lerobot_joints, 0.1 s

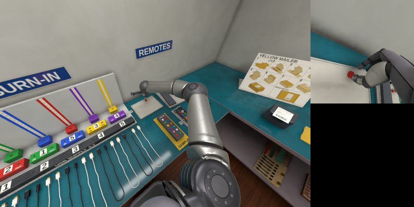R joints 103 49 55 75 -113 -51 72, 627 -328 44, 0 0 -100, 85 -53 0, 8, tips 13 24 104, 13 54 105, 6 37 62, -8 34 56. Torso joints 718. Base. Head -36 47. Camera 115 -49 591, 55 -40 -73, -59 -81 0
{"j1.pos": 102.9, "j2.pos": 48.9, "j3.pos": 55.2, "j4.pos": 74.7, "j5.pos": -112.5, "j6.pos": -50.8, "j7.pos": 72.4, "grip.pos": 10, "thumb_x.pos": 12.5, "thumb_y.pos": 24.2, "thumb_z.pos": 104.1, "index_x.pos": 12.7, "index_y.pos": 53.6, "index_z.pos": 105.1, "middle_x.pos": 5.5, "middle_y.pos": 36.8, "middle_z.pos": 62.4, "ring_x.pos": -8.2, "ring_y.pos": 33.9, "ring_z.pos": 55.6, "t1.pos": 717.8, "forward.pos": 0.0, "left.pos": 0.0, "turn_left.pos": 0.0, "pan.pos": -36.1, "tilt.pos": 46.8}

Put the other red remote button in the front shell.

{"j1.pos": 99.6, "j2.pos": 48.6, "j3.pos": 56.6, "j4.pos": 73.5, "j5.pos": -114.6, "j6.pos": -49.8, "j7.pos": 74.0, "grip.pos": 13, "thumb_x.pos": 12.6, "thumb_y.pos": 22.6, "thumb_z.pos": 104.1, "index_x.pos": 12.1, "index_y.pos": 55.3, "index_z.pos": 105.1, "middle_x.pos": 5.5, "middle_y.pos": 36.7, "middle_z.pos": 62.4, "ring_x.pos": -8.0, "ring_y.pos": 33.9, "ring_z.pos": 55.2, "t1.pos": 718.2, "forward.pos": 0.0, "left.pos": 0.0, "turn_left.pos": 0.0, "pan.pos": -36.1, "tilt.pos": 46.8}
